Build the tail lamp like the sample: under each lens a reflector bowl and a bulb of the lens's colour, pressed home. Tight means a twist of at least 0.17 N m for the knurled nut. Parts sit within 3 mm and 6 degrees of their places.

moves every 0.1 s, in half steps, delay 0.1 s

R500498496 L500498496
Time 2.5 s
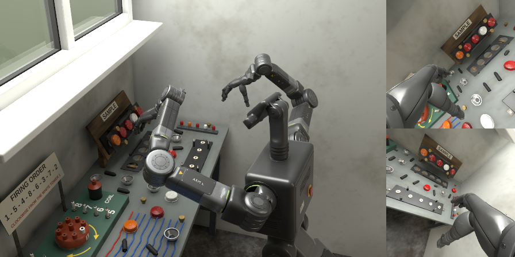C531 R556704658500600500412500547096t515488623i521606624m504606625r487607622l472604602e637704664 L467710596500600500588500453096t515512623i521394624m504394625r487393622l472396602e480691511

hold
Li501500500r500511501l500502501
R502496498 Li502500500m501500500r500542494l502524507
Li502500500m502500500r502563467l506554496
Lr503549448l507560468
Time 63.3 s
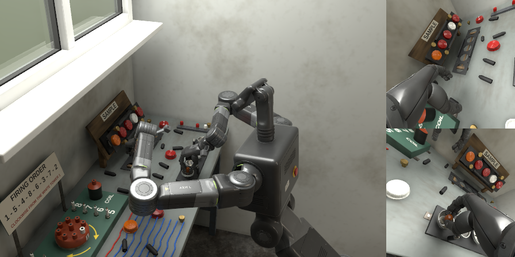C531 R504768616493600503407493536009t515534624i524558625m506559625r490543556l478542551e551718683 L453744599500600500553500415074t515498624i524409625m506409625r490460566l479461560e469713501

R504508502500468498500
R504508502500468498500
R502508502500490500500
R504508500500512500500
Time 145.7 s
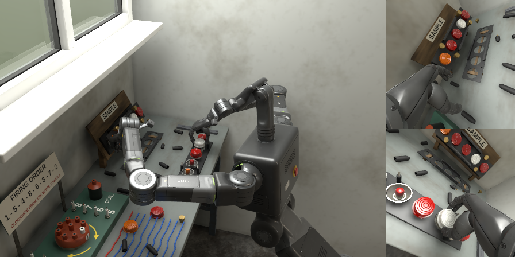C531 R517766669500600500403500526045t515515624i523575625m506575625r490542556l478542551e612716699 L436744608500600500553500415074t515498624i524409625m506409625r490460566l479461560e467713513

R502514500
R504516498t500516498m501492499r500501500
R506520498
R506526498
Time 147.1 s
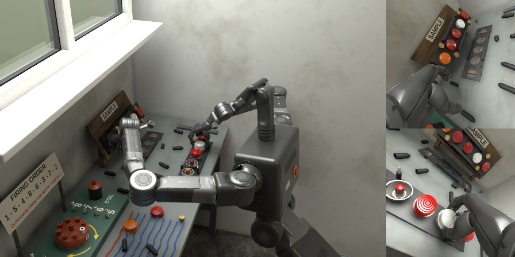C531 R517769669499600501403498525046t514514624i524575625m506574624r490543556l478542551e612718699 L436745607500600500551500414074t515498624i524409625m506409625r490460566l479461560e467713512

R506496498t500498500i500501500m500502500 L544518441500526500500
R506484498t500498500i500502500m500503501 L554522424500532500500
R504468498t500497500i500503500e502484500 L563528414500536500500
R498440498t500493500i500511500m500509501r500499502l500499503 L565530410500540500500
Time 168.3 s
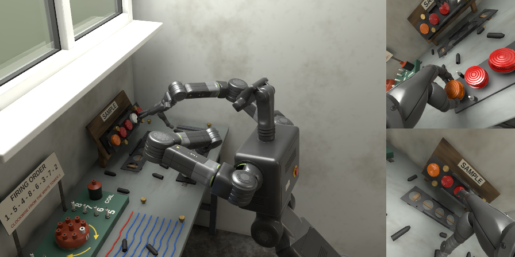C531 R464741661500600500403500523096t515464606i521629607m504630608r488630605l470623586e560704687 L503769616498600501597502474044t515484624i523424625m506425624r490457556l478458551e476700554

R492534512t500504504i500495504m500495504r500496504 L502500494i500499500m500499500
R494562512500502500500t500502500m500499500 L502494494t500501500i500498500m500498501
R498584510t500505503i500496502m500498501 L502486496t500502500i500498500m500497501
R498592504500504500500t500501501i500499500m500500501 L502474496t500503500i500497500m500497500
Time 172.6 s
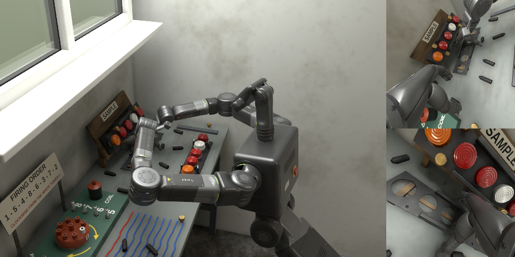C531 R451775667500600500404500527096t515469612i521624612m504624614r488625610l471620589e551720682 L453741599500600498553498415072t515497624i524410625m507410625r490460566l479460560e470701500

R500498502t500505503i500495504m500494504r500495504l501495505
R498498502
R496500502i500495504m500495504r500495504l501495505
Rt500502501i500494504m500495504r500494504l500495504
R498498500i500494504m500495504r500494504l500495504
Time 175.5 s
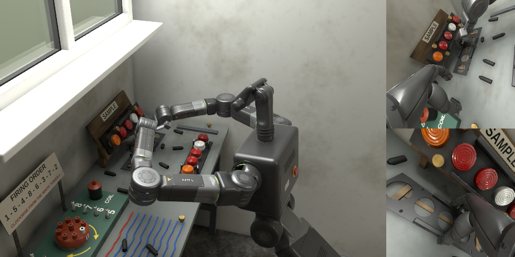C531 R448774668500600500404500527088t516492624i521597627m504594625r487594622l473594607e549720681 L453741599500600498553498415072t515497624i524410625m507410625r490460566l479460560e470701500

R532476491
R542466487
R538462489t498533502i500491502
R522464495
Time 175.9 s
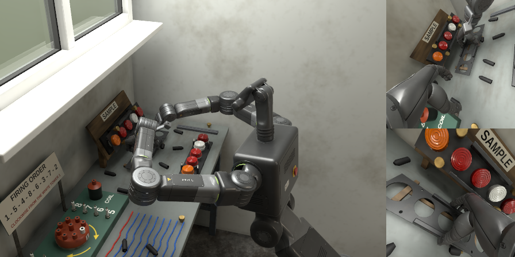C531 R454770667500600500404500527088t516492624i521596627m504594625r487594622l473594607e554718685 L453741599500600498553498415072t515497624i524410625m507410625r490460566l479460560e470701500

R516462494
R526452493
R550450485
R581460478
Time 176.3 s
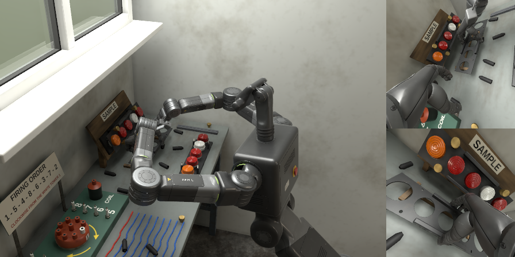C531 R459763665500600500404500527088t515492624i521596627m504594625r487594622l473594607e557714687 L453741599500600498553498415072t515497624i524410625m507410625r490460566l479460560e470701500

R601476471500498498500
R607488471
R609496469e573492528
R607498469t498532502r501494500e571496524
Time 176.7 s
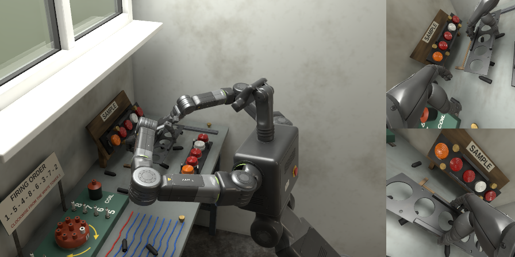C531 R477757661500600501403500526088t515492624i521596627m504594625r487594622l473594607e570711693 L453741599500600498553498415072t515497624i524410625m507410625r490460566l479460560e470701500

R607498469e571496520
R607498469498498498500e573500518
R601498471e570500514
R591500475500498498500e560502510
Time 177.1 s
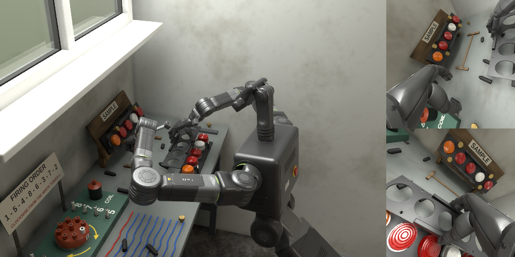C531 R498757655500600500403500525087t515493624i521596627m504594625r488594622l473594607e585710698 L453741599500600498553498415072t515497624i524410625m507410625r490460566l479460560e470701500

R567504480
R534512489
R510514496
hold
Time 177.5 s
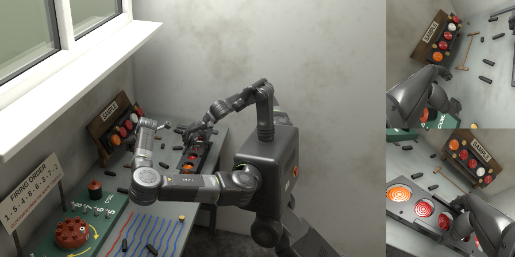C531 R512759651500600501403500525087t515493624i521596627m504594625r488594622l473594607e594711699 L454741599500600498553498415072t515497624i524410625m507410625r490460566l479460560e470701500

R500502498
hold
hold
hold
R500502498498500502500t498530502m500488500
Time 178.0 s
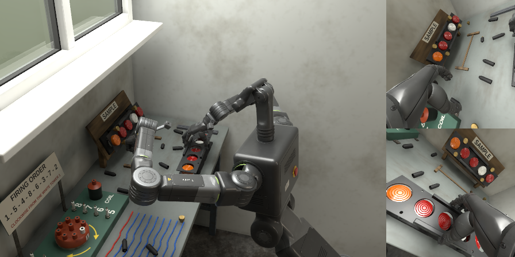C531 R512760651501600500403501525087t515493624i521596627m504594625r488594622l473594607e594712699 L453741599500600498553498415072t515497624i524410625m507410625r490460566l479460560e470701500

R500506498498500504500
R500510498
R502510498
R502510498
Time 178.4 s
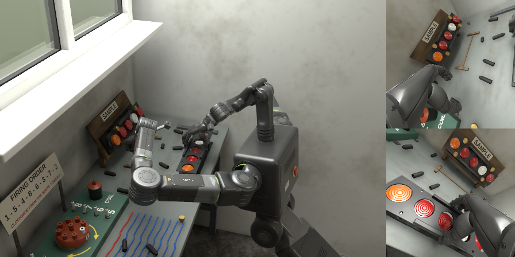C531 R512762651499600499403499525087t514493624i521596627m504594626r488594622l473594607e595713699 L453741599500600498553498415072t515497624i524410625m507410625r490460566l479460560e470701500

R502508498
R500508498
R500508498
R500510498
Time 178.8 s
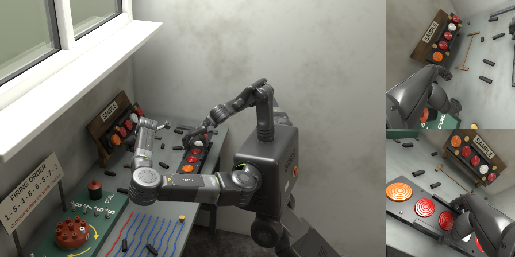C531 R512764651499600499403499525087t514493624i521596627m504594626r488594622l473594607e595714699 L453741599500600498553498415072t515497624i524410625m507410625r490460566l479460560e470701500

R502510498
R502510498498500502500
R502508500
R502506500500500500500
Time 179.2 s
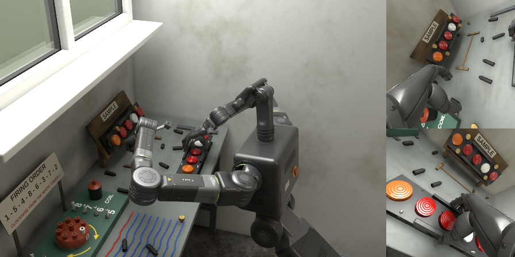C531 R512767651499600499403499525088t514493624i521596627m504594626r488594622l473594607e595715699 L453741599500600498553498415072t515497624i524410625m507410625r490460566l479460560e470701500

hold
hold
Rt500528502 L500500498t500499500i500501500m500501500
R502504498t500513502i500496501m500494500r500497500 L502502490t500494500i500507500m500506500
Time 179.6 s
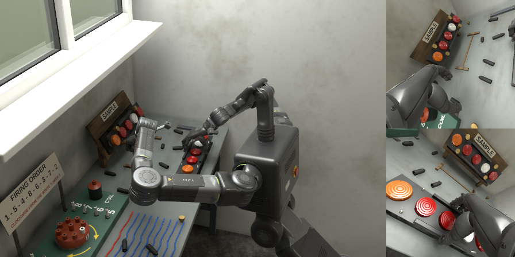C531 R512767651498600499403499525088t514492624i521596627m504594626r488594622l473594607e595716699 L453741599500600498553498415072t515497624i524410625m507410625r490460566l479460560e470701500

R502502498t499500500i500501500m500501500r500501500 L505504478500496500500t500488500i500512500m500512500
Rt500499500 L509512458500492500500t500488500i500513500m500512500
Rt500499500i500502499m500502500r500502500l500502499 L512522438500490500500t500489500i500505500m500507500
Ri500503499m500502500r500503500l500503499 L514540422500486500500t500497500i500505500m500505500
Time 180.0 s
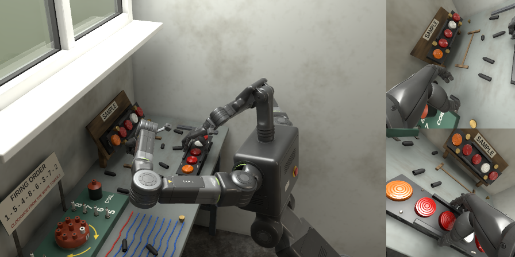C531 R511767651499600499403499525091t514490623i521597627m504595626r488595622l473594607e595716699 L454742595500600498555498416051t515487624i524421625m507420625r490460566l479460560e471702497

R502496498t500499500i500504498m500504500r500504500l500504498 L514552420500484500500t500498500e526522425
R502488498t500495498i500517493m500513499r500511499l500508496 L514568428500484500500i500501500
R502472500500502500500t501495498i501521490r500511499l500508496 L512580440500484500500t500494499i500503500m500503499r500500499l500500499
R500448500500508500500t501497498i501514493m500507498l499508496 L509582458500486500500t500499500i500501500m500501500r499500500l500501500
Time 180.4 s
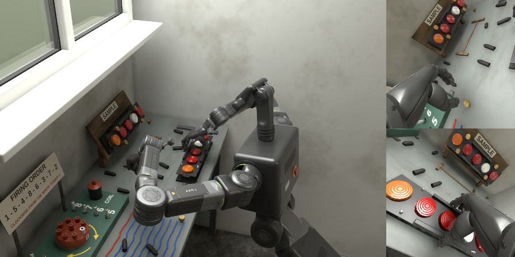C531 R512766651499600499403499525096t514487623i521601626m504602626r488601622l473599605e595715699 L457753580500600499563499423042t515482624i524425625m507425625r490460566l479460560e476707482

R498422500500514500500t500499500i500503498m500502499r500503499l499505497 L507572476500488500500t500495499i500503499m500503499r500500499l500500499
R494402500500522500500t500501500i500498500 L504552490500492500500t500501500i500499500m500499500r500500501l500500501
R488390502500530500500i500498501e460442489 L502532496
R478388505500532498500l500502498e450432483 L502512498500498500500
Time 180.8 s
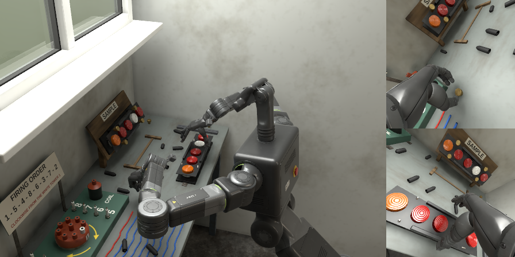C531 R511752651499600499406499534096t515484621i521608623m504609624r488609620l472605602e592709699 L458768574501600499570499428036t515478624i524427625m507428625r490460565l479461559e478714477

R464392507502532498500 L502504498
R446404510502532498500
R428422514500532500500
R411448519500532500500
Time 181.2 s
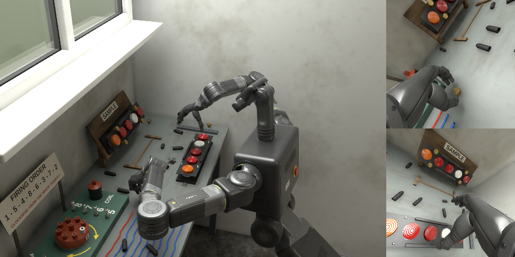C531 R504731652499600499416500554096t515485621i521609623m504609624r488609620l473604602e581696694 L458770574501600499570499429039t515480624i524426625m507426625r490460566l479461560e478715477

R397470523502534500500
R393488523502532500500
R391496523502532500500
R401500523502530500500
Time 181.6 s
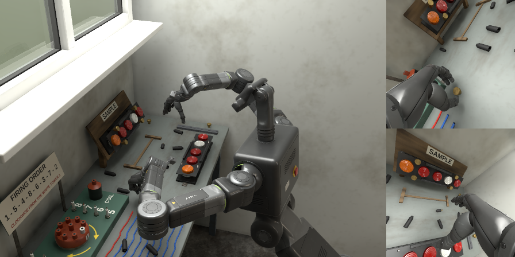C531 R484724657500600499431501572096t515485621i521609623m504609624r488609620l473604602e563691686 L458770574501600499570498429039t515480624i524426625m507426625r490460566l479461560e478715477

R415500520502526502500
R440502514502518502500
R464500511502512502500
R484500508
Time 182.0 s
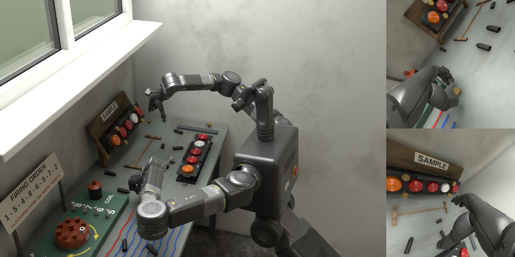C531 R466724660501600500445501584096t515485621i521609623m504609624r488609620l473604602e549690675 L458770573501600499570498429039t515480624i524426625m507426625r490460566l479461560e478715477

hold
hold
hold
hold
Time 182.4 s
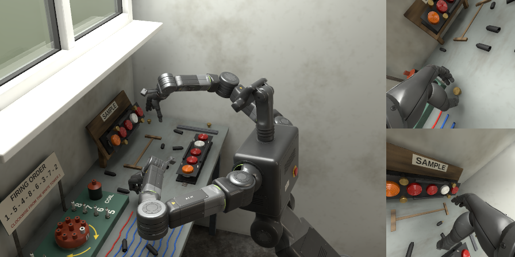C531 R463724661500600500447500585096t515485621i521609623m504609624r488609620l473604602e547690674 L458770573501600499570499429039t515480624i524426625m507426625r490460566l479461560e478715477

hold
L502508500504500504500t500496500i500505500m500504500
L502518498506500506500
L504526498506500506500t500496500i500505500m500504500
L504524500t500497500i500505500m500504500e500506500
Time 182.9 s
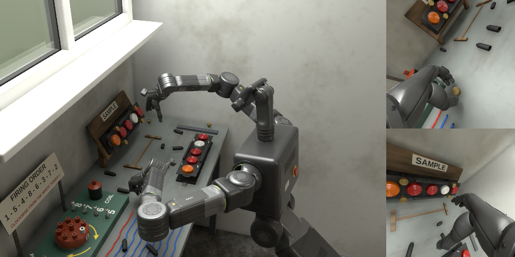C531 R463724661500600500447500585096t515485621i521609623m504609624r488609620l473605602e547690674 L458772573499600501570502429033t515477624i524430625m507429625r490460566l479461560e478716476

L504518502t500497500i500505500m500504500
L502510502t500497500i500505500m500504500
Lt500497500i500505500m500504500
Lt500497500i500505500m500504500
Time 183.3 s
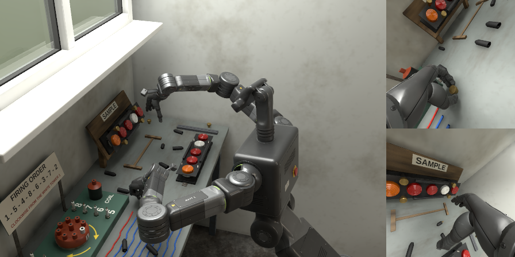C531 R463724661500600500447500585096t515485621i521609623m504609624r488609620l473605602e547690674 L458776573497600502570503429024t515474624i524436625m507434625r490460566l479461560e478717476

Lt500497500i500505500m500504500
Rl499502499 Lt500501500i500501500m500504500
L502498500m500505500
Rl499503498 Lt500496499i499503499m500500499
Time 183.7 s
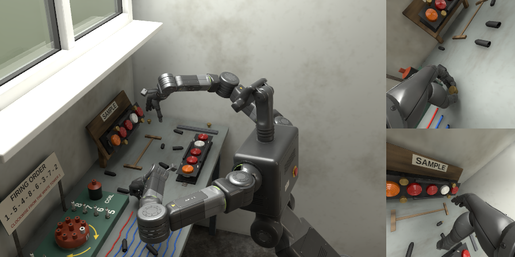C531 R463724661500600500447500585096t515485621i521609623m504609624r488609620l472605602e547690674 L458776573497600502570503429019t515473624i524439626m507438625r490460566l479461560e478717476

Rl500501499 Lt501489498i499506499m500501499r500500498l500500498
Lt501487497i499506498m499502498r500500497l501500497
Rl500502499 Lt501489498r500500497
Li499506498m500504499r500500497l501499497
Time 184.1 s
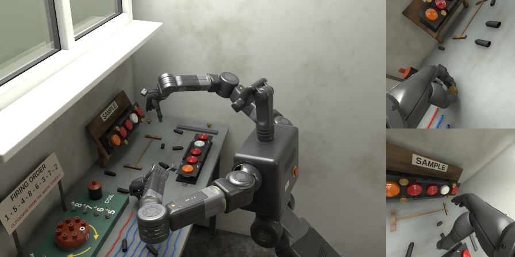C531 R463724661500600500447500585096t515485621i521609623m504609624r488609620l472605602e547690674 L458776573497600502570503429017t515471624i524440626m506439625r490460565l479461558e479717476

Lr500500497
Rl500501499 L502492500r500500497l500500498
L504482500i499507498r500500497l500500498
L506462504
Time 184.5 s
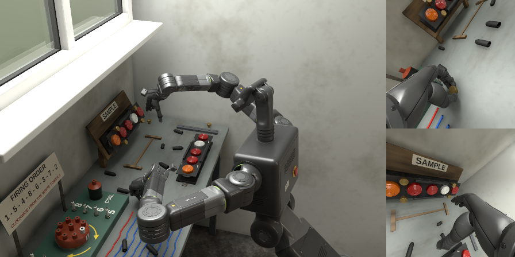C531 R463724661500600500447500585096t515485621i521609623m504609624r488609620l472607600e547690674 L458776573497600502570503429017t515471624i524440626m507439625r490460561l479460555e479717476

Rl499503498 L512438510t501489497m499505498r500499497l500499498
L525424523l500499498
L547424539l500499498
L566440556498500498500t501488497i498507498r500499499e470462565
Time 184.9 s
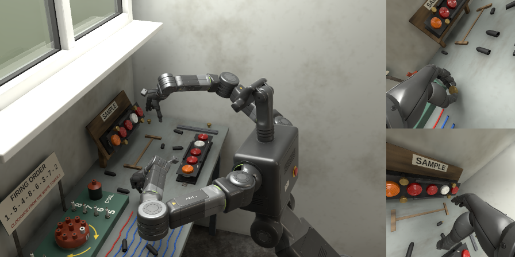C531 R463724661500600500447500585096t515485621i521609623m504609624r488609620l472606601e547690674 L460766575497600502570504429016t515471624i524440626m506439625r490459558l478459553e478714477

L578462566t501487497i498508498m500505498e465464585
L582480570t501486496i498509497m500506497r499499499
L586492571r499499499
L586496573500500498500
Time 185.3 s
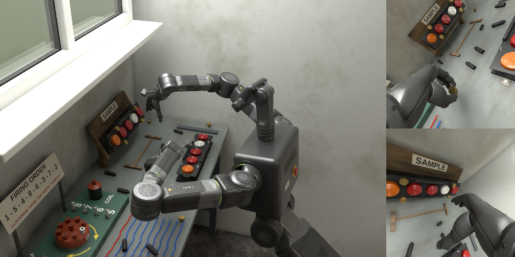C531 R463724661500600500447500585096t515485621i521609623m504609624r488609620l472606601e547690674 L474757588498600501570502429016t515471624i524440626m506439625r490458557l478459551e471707493

L586498573498500498500t502486496i499508497m500505498r500499499e482482622
L584498573e494480628
L586498573e502484628
Rl500501499 L586498573500500498500e512490626
